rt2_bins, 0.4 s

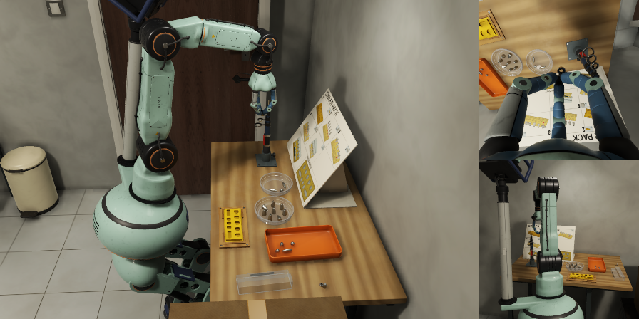R 353 22 272, 0 0 -100, 86 51 0, 7, tips 0 -12 146, 10 6 146, -10 5 145. Base. Camera -214 -1216 987, 30 77 -56, 93 -36 0

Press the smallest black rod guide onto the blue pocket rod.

0 163 166 162 128 128 194 255 128 128 128 128 128 128 128 128 128 128 128 128
